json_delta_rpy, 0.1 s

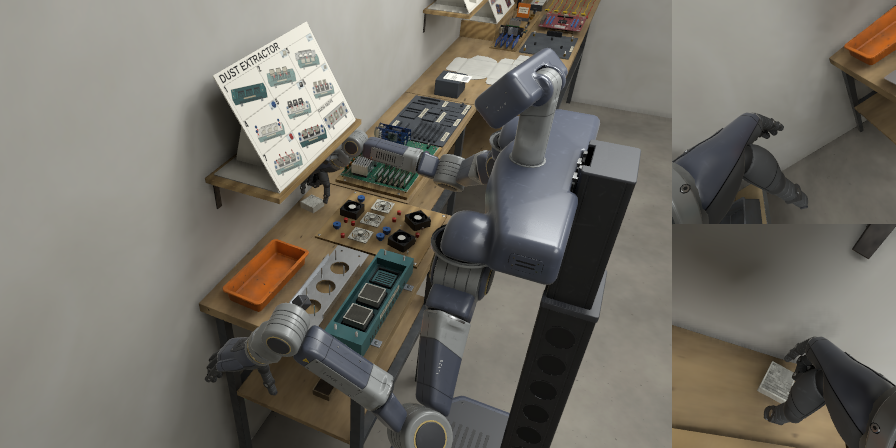R 688 -311 44, 5 23 -97, 98 -19 1, 52, tips 15 1 124, 15 93 126, 7 43 74, -10 40 66, -22 39 60. L 417 467 153, 0 0 -100, -100 0 0, 96, tips 15 12 123, 21 -106 124, 4 -106 125, -13 -107 122, -28 -104 102. Base. Camera -69 1030 1064, 36 -72 -59, -90 -45 -1

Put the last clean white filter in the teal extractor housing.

{"right": {"position": {"x": 1.1, "y": -0.5, "z": -0.5}, "grip": 0.55}}
